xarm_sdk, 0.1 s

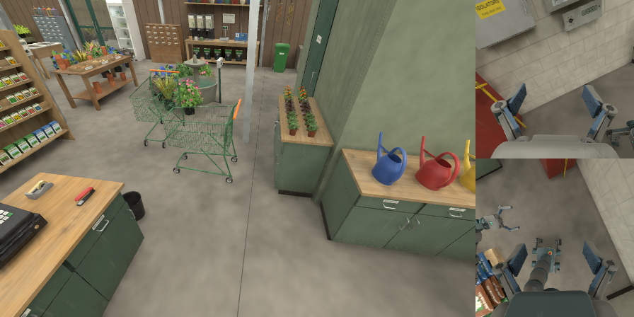R 325 -110 1279, 45 4 -89, 10 -100 1, 96. L 421 104 996, 25 -97 -7, -90 -21 -38, 96. Base. Camera -770 2279 1985, 64 46 -62, 60 -80 3
right.set_servo_cartesian([324.9, -109.5, 1279.4, 179.4, -27.0, 5.7])
right.set_gripper_position(847)
left.set_servo_cartesian([421.3, 104.2, 995.6, -100.4, -67.5, -155.7])
left.set_gripper_position(850)
base.move(0.0, 0.0, 0.0)

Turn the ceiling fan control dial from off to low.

right.set_servo_cartesian([323.4, -109.8, 1279.8, 179.5, -27.1, 5.7])
left.set_servo_cartesian([420.3, 103.5, 996.0, -100.7, -67.4, -155.5])
base.move(16.1, 36.3, 3.6)
